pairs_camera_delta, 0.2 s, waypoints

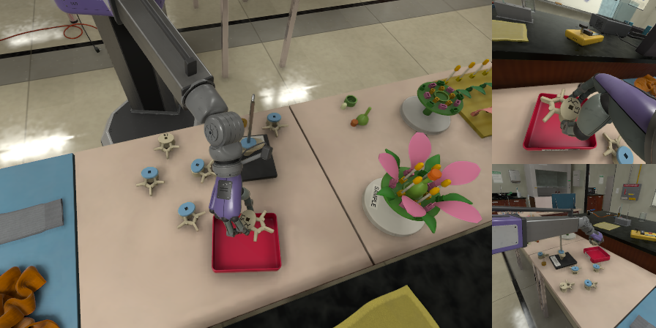R -1 136 669, 33 59 74, -31 81 -51, 42, tips 15 16 122, 24 73 123, 6 72 123, -8 29 64, -17 31 57. Base. Camera 1551, 6 -51 -86

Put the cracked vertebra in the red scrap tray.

position x=-3 y=+35 z=+28 rotation rx=+0.0 ry=-3.7 rz=-6.5 grip=-15 thumb thumb_x=+1 thumb_y=+18 thumb_z=-4 index index_x=-1 index_y=-11 index_z=-2 middle middle_x=+0 middle_y=-10 middle_z=-3 ring ring_x=+0 ring_y=+0 ring_z=-1 little little_x=+1 little_y=+0 little_z=+1 | base forward=+0 left=+0 turn_left=+0.0
